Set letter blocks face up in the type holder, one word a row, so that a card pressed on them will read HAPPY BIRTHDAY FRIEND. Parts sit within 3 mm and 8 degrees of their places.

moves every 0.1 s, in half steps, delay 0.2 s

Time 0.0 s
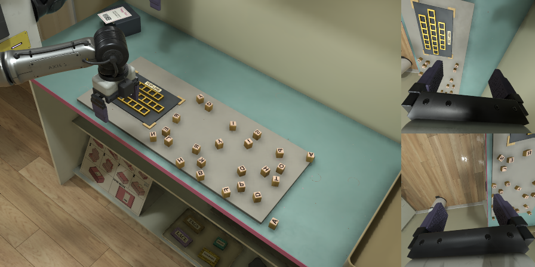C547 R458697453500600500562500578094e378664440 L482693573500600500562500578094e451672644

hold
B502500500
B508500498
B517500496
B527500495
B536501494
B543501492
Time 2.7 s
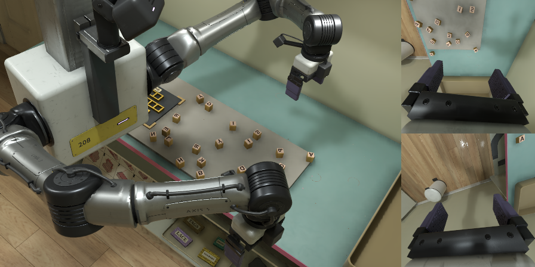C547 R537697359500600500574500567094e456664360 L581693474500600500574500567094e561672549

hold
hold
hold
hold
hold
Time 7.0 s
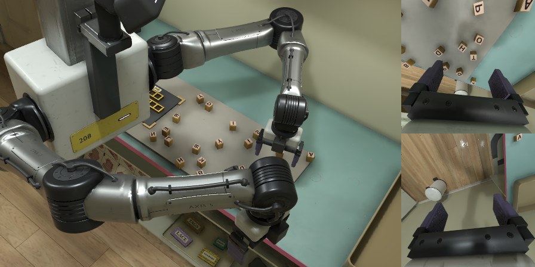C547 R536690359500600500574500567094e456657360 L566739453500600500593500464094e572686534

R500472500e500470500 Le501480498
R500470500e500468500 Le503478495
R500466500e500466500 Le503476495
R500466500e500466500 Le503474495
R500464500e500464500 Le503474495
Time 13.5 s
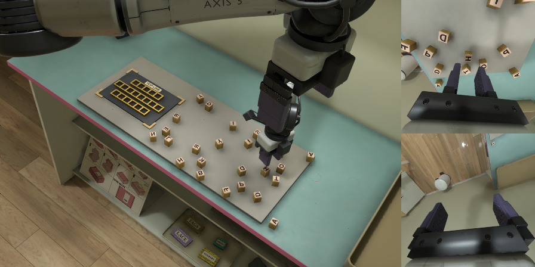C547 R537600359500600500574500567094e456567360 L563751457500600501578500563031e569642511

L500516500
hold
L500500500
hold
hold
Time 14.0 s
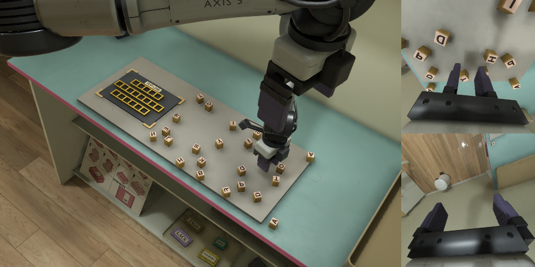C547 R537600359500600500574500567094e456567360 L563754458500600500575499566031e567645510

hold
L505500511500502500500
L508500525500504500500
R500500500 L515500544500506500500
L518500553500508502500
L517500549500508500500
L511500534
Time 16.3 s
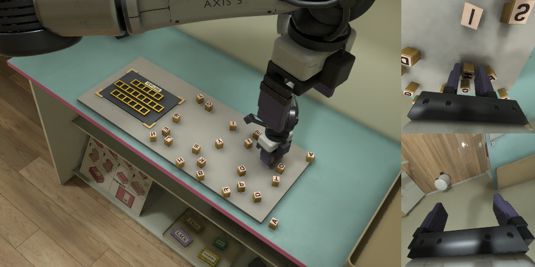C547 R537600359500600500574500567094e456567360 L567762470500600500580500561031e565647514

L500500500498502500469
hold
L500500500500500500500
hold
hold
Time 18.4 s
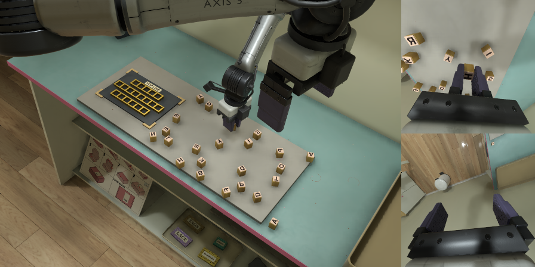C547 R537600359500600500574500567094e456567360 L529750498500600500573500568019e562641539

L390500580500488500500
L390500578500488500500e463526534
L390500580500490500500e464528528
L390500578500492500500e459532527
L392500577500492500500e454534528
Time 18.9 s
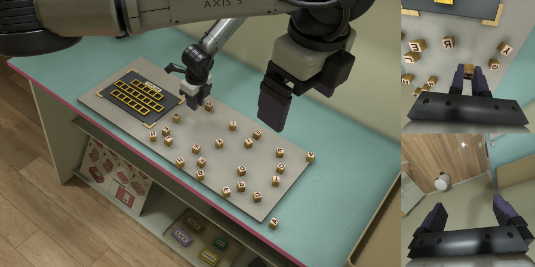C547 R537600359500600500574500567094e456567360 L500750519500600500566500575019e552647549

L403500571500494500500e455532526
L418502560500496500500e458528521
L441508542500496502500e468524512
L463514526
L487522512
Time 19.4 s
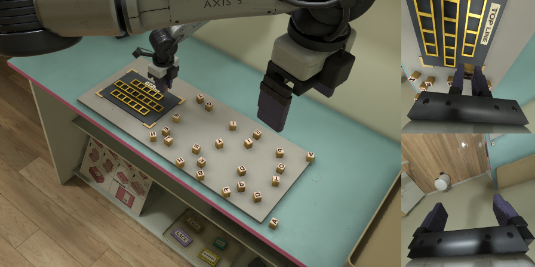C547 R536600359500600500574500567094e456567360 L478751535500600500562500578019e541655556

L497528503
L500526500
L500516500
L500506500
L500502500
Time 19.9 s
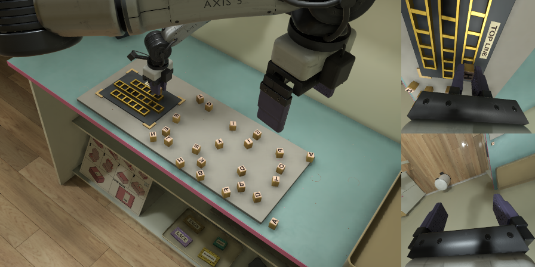C547 R537600359500600500574500567094e456567360 L477756536500600500562500578019e538658555

hold
L500500500
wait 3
L499506496
L499510494
L499508496500498498500
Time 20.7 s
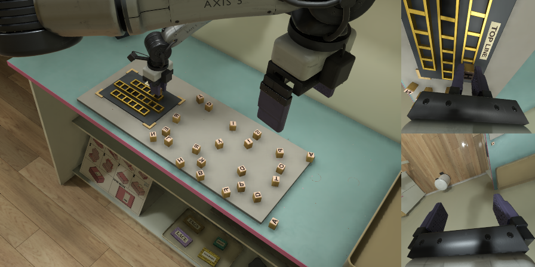C547 R537600359500600500574500567094e456567360 L477757535499600500562500578019e538659554

L502504500
L500508500500500500500
L501512498
L500514500
L500512500
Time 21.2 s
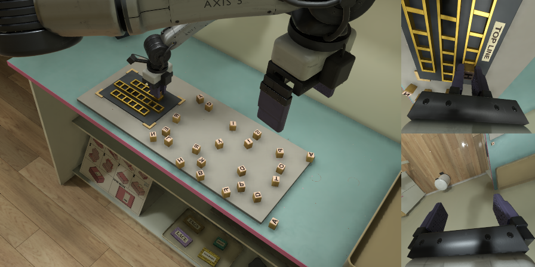C547 R537600359500600500574500567094e456567360 L477759535500600500562500579019e537661554

hold
L500502500
hold
hold
L500502500500500500512
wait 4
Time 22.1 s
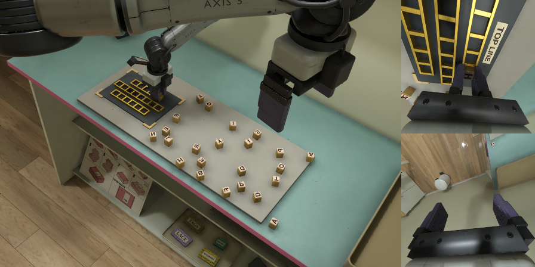C547 R537600359500600500574500567094e456567360 L477761535500600500562500579019e536661554

hold
L500492500
L500478500
L505468495500502500500e517484502
L513464484500504500500e522482496
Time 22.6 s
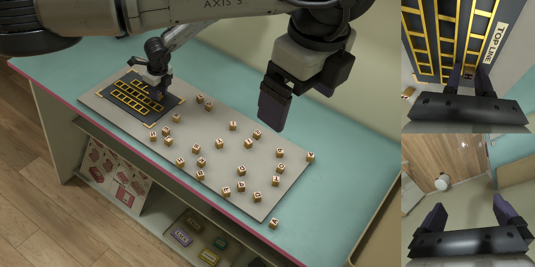C547 R536600359500600500574500567094e456567360 L477760535500600500562500579031e537660554

L526472464500508500500
L540486446500514500500
L555498424500520500500
L569500406500524500500e541496452
L574500396500530500500e547494440
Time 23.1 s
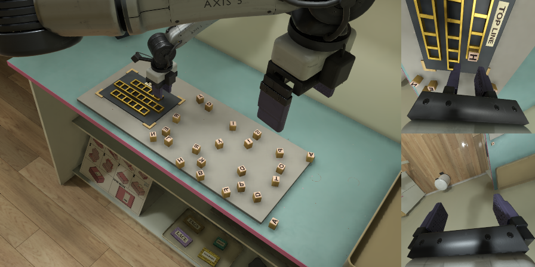C547 R537600359500600500574500567094e456567360 L484753526500600500568500574031e544657550

L576500394500536500500e545494435
L576500396500540500500e543492433
L576500396500542500500e542490429
L576500394500542500500e541488425
L576500394500542500500e538486422
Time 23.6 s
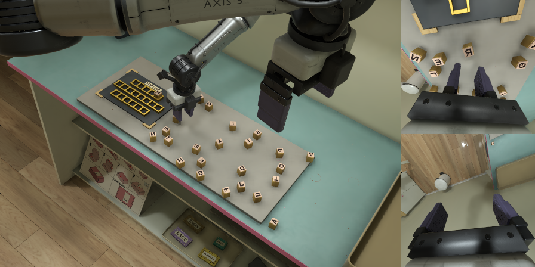C547 R537600359500600500574500567094e456567360 L503753499500600500587500549031e556654533

L576500396500544500500e535484419
L576500396500544500500e530480416
L576500396500542500500e527478412
L576500396500542500500e523478412
L576500394500542500500e518476411
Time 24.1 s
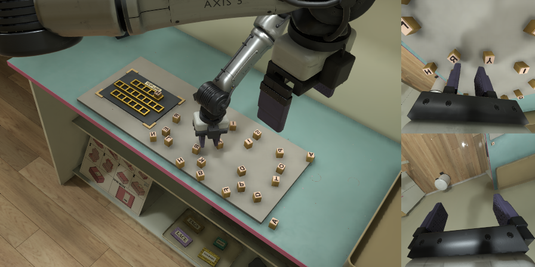C547 R537600359500600500574500567094e456567360 L525753468500600500600500508031e565650511

L576498394500542500500e511476408
L576498394500542498500e505476408
L576500396500542498500e497482410
L574500396500538500500e490486414
L574498396500534500500e483494418
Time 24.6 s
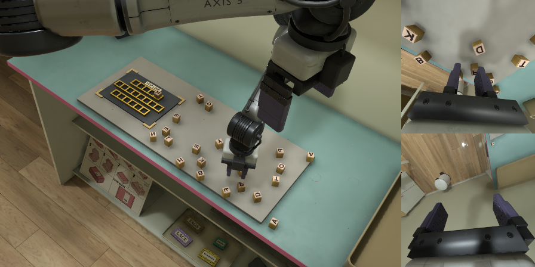C547 R537600359500600500574500567094e456567360 L543753443500600500596500473031e567644487

L570498403500530500500e478502429
L561500416500524500500e474512441
L546506439500516500500
L529516460500510500500
L515522480500506498500
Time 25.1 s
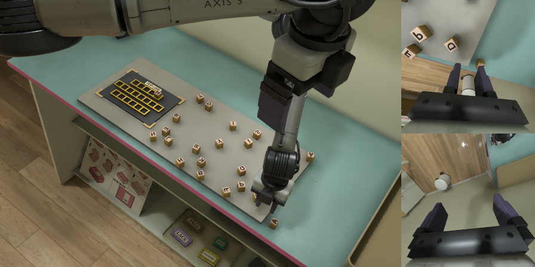C547 R537600359500600500574500567094e456567360 L562753416500600500585500448031e561645469

L506518492
L502512500
hold
hold
hold
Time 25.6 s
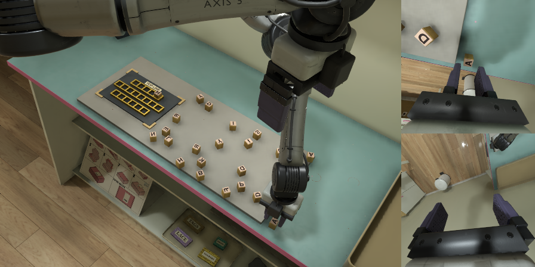C547 R537600359500600500574500567094e456567360 L564757413500600500584500445031e557650467

hold
L498502500
L498506499
L498522499
L500536500
L499538502
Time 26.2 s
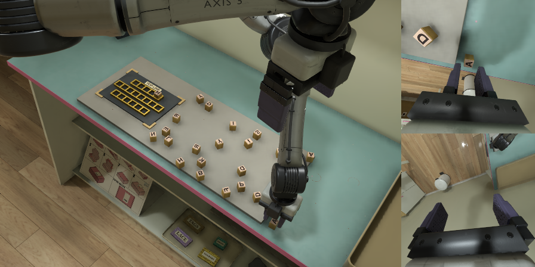C547 R537600359500600500574500567094e456567360 L564759413500600500584500445031e556651466

L500528500500502500500
L501514498
L500506500500500500500
hold
L500500500500500500469
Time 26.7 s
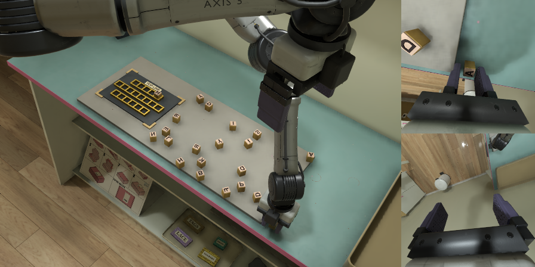C547 R536600359500600500574500567094e456567360 L564765413500600500583500445031e550657465

hold
hold
hold
hold
hold
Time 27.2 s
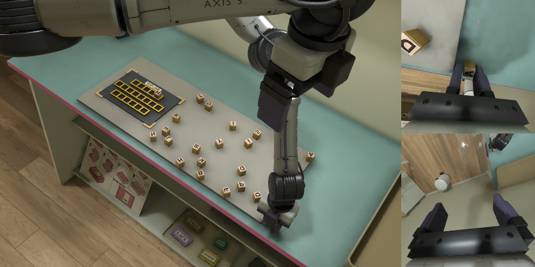C547 R537600359500600500574500567094e456567360 L564765413500600500583500445020e550657465

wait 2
L500484502
L500466502
L502444501e545446513
L495432505e550434516
L485438520500506502500
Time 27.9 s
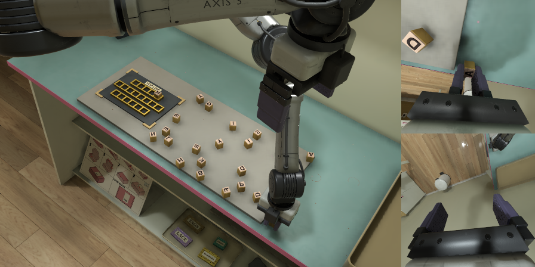C547 R537600359500600500574500567094e456567360 L564761413500600500583500445019e556651466

L471460540500512502500
L449484565500518502500e531478556
L435496585500522500500e526492568
L426500599500530500500e522496571
L423500602500536500500e514508579
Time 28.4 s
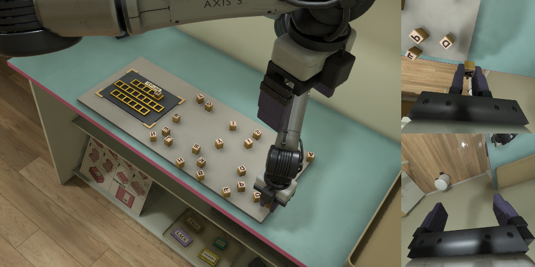C547 R537600359500600500574500567094e456567360 L556749424500600500578500437019e566641478

L422500605500540500500e510512578
L420502607500542502500e504512571
L422502605500544502500e497518575
L422502605502544500500e494518572
L420502607500544500500e486524576
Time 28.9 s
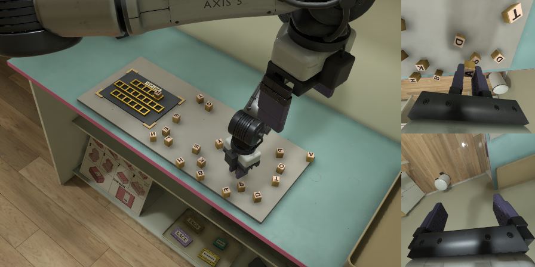C547 R537600359500600500574500567094e456567360 L536749451500600500551500414019e568643499

L420500605500544500500e484524572
L422500607500544500500e480522567
L421500603500546500500e476524566
L422502605500544500500e468526576
L420502607500544500500e468526568
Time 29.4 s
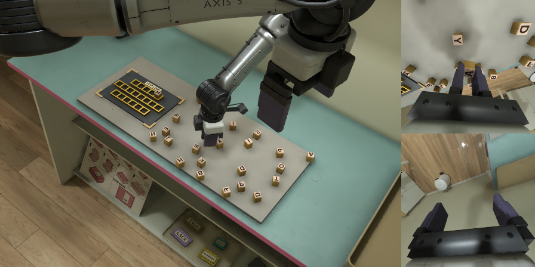C547 R537600359500600500574500567094e456567360 L515749479500600500512500401019e564649517

L422500607500544500500e464524567
L422500605500544500500e461522564
L422500605500544500500e457520565
L422500605500542500500e455520557
L422500607502538500500e453520558
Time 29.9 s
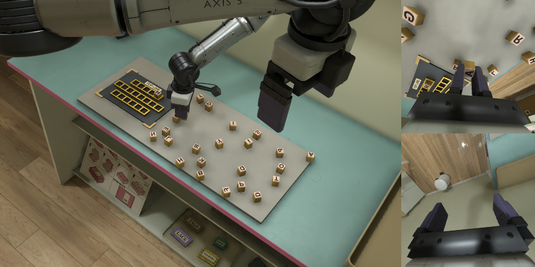C547 R537600359500600500574500567094e456567360 L494749508500600500471500404019e554656535

L423500602500534500500e453520549
L429500593500528502500e454516545
L441502577500522502500e457512542
L460508554500514500500
L475514533500508500500
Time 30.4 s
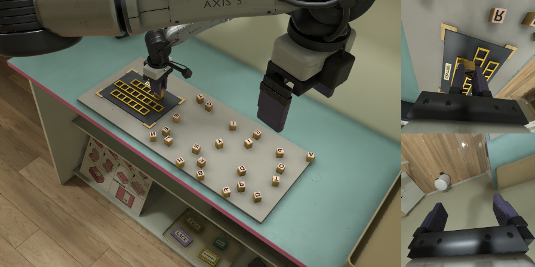C547 R537600359500600500574500567094e456567360 L475749534500600500443500418019e542660549

L489524513
L497532505
L500530500
L502520500
L502510500
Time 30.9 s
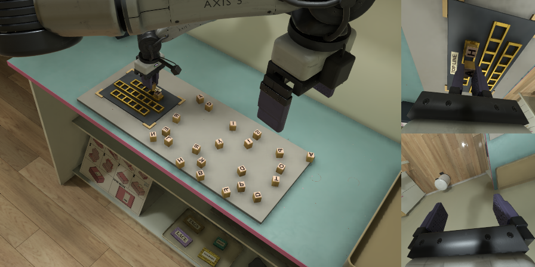C547 R537600359500600500574500567094e456567360 L470755540500600500439500421019e538664549

hold
hold
hold
L500506500
L500512500
L498514500
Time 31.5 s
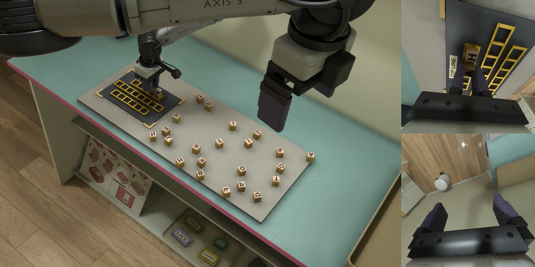C547 R537600359500600500574500567094e456567360 L470758540500600500439500421019e537665548

L500514500
L500510500
hold
hold
L500500500500502500512
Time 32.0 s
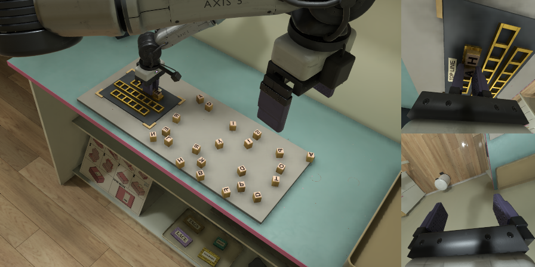C547 R537600359500600500574500567094e456567360 L470760540500600500439500421019e536666548

hold
L500500500500500500500
hold
hold
hold
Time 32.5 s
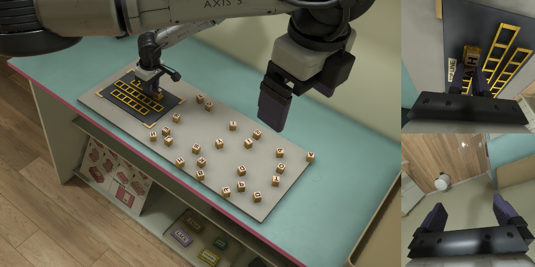C547 R537600359500600500574500567094e456567360 L470760540500600500439500421031e536666547

L500498500
L500486500
L501474498
L510466489500498500500
L520468474500496500500
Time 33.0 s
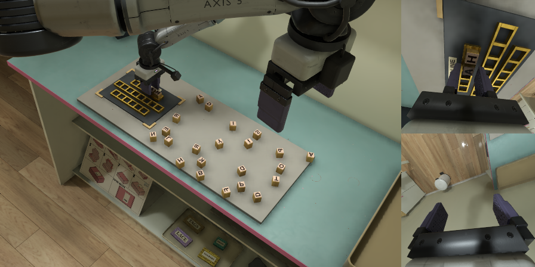C547 R537600359500600500574500567094e456567360 L470757540500600500439500421031e537665548

L538480453500492500500
L551494433500490500500e535484476
L567500415500486500500e539484467
L574500402500482500500e540482465
L579500399500478500500e539482465
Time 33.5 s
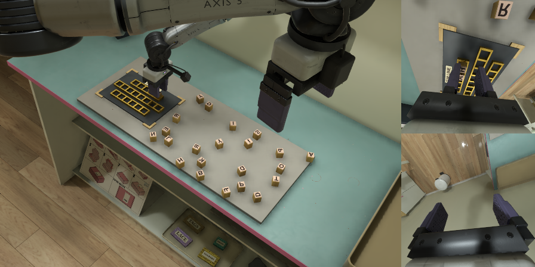C547 R536600359500600500574500567094e456567360 L483753523500600500447500415031e545659545

L579502397500474500500e536484464
L581500399500470500500e532486463
L581500397500468500500e529486460
L581500397500468498500e526490458
L579500397500466498500e523494455
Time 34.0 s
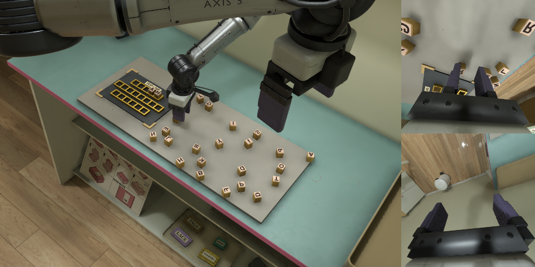C547 R537600359500600500574500567094e456567360 L502753499500600500467500405031e555655535

L579500397500466500500
L581500397500468500500
L581500397500470500500
L579500399500472500500
L579500399498478500500
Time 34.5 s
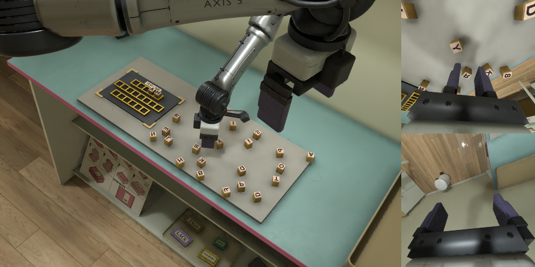C547 R537600359500600500574500567094e456567360 L525753469500600500499500400031e560654522

L578500401500482500500
L568498410500484500500
L557498423500486498500
L541502450500492498500
L525506469500496500500
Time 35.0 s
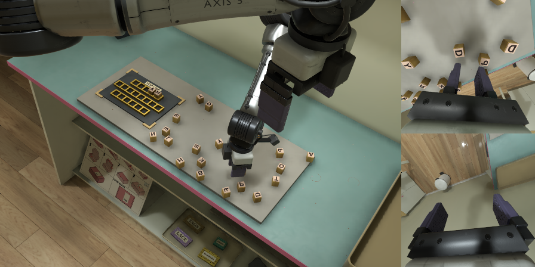C547 R537600359500600500574500567094e456567360 L542753447500600500514500401031e562655507

L511510487
L503510495
hold
hold
hold
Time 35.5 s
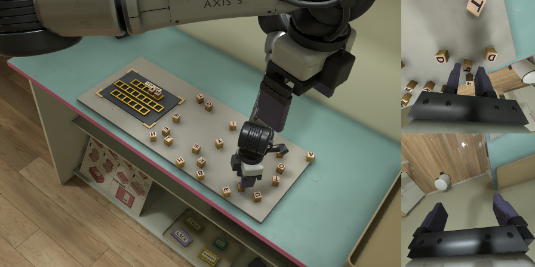C547 R537600359500600500574500567094e456567360 L545755443500600500516500401031e561656503

L500508500e500500494
L500518500500502500500e498504490
L500526500e491510490
L498530500e489514490
L498524500
